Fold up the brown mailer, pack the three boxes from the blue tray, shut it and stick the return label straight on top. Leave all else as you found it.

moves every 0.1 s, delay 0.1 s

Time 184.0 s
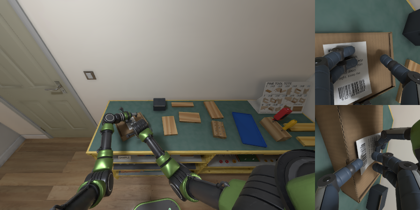C545 R451689373455555570470417547015t500483646i512515646m488516647e525658277 L445690395522582553585457530042t500531646i512470647m488475645e432655275

R505502498501500501500 L498511499500501500500m500455500
R513504495503501502500 L498507500500502500500m500455499
R520508493505501503500 L499505500
R524510494507501504500 Lm500455499
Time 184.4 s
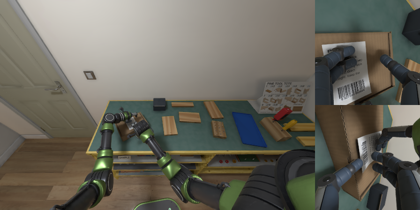C545 R454690372455554571471416545015t500483646i512515646m488516647e527659275 L446690395523582553585457529043t500531646i512470647m488473645e432655275

R523512499508501505500 L499507498
R521514506508501505500 L499509496499501500500m500463499
R516515510507501504500 L501510492m500465499
R512513510506500503500 L505511486497500500500m500467499
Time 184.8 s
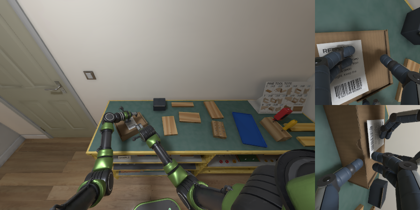C545 R461694372453545576476411539015t500483646i512515646m488516647e533662268 L446689395523582553586458529047t500531646i512470647m488465646e432655275

R507509507504500502500 L508512481m500468499
L511513477495499500500m500470499
R502501500501500501500 L513513475495499500500m500471500
L515514475495499500500m500474500
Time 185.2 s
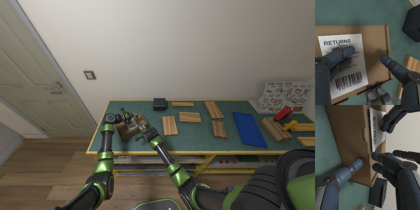C545 R464697374452541578478409535015t500483646i512515646m488516647e536663266 L448688391521583552587460530049t500531646i512470647m488462646e434657272

R500500500 L515514476495499499500m500476501
L515515476495499498500m500479501
L515514477494499498500m500481501
L514512478494499499500m500483501
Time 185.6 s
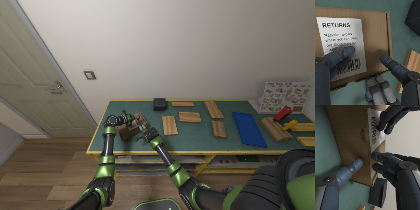C545 R464697374452541578479409535015t500483646i512515646m488516647e536663266 L452688385519585549587462532050t500531646i512470647m488460647e436659267

R503497499 L513505482494498500500m500485502
R508493497499500499500 L509495487495497502500m500487502
R516486493498500499500 L498486488496497504500m500490502
R524478489497500499500 L482478486497498505500m500495501
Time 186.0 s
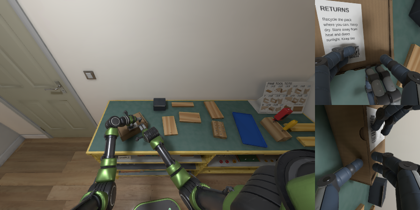C545 R465695373452541578478409535015t500483646i512515646m488516647e537663266 L455688380516588544587467536052t500531646i512470647m488455649e437660264

R534470490496500501500 L464472481498498507500m500507500
R543462494493500505500 L452470476498498508500m500516498
R550457499491500508500 L445471473498498509500m500516497
R553455503489500511500 L442471473498498509500m500511498
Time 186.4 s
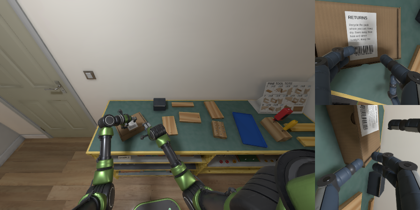C545 R476686371451544575480411540015t500483646i512515646m488516647e540664262 L444680374508590542589474538049t500531646i512470647m488461648e436661262

R546462504491500510500 L441472473498499509500
R531474503493500507500 L440472473498499509500
R516486501 L452477478499499508500
R507494499 L469485485
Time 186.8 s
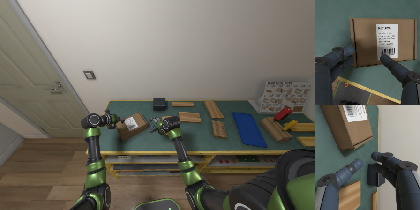C545 R489675372447547570489414549015t500483646i512515646m488516647e543664264 L424671365499591541590483540045t500531646i512470647m488469647e432661261

hold
hold
L500499499
hold
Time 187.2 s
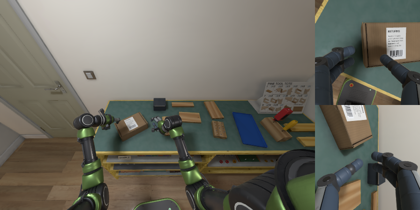C545 R490674372446547570489414550015t500483646i512515646m488516647e544664265 L419668363496591541591486540045t500531646i512470647m488469647e430661261

hold
hold
R501499498
R502499497
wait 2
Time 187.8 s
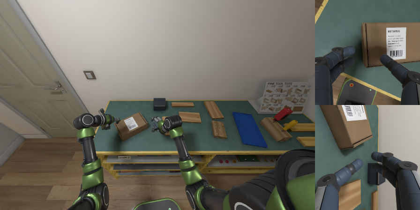C545 R490674372446547570489414550015t500483646i512515646m488516647e544664265 L419668363496591541591486540045t500531646i512470647m488469647e430661261

hold
hold
hold
hold
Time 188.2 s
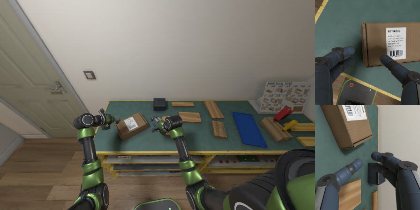C545 R491674371446547570490414550015t500483646i512515646m488516647e544664264 L419669363496591541591486540045t500531646i512470647m488469647e430661261

hold
hold
hold
hold
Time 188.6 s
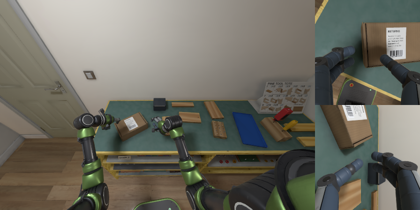C545 R491674371446547570489414550015t500483646i512515646m488516647e544664264 L419669363496591541591486540045t500531646i512470647m488469647e430661261

done
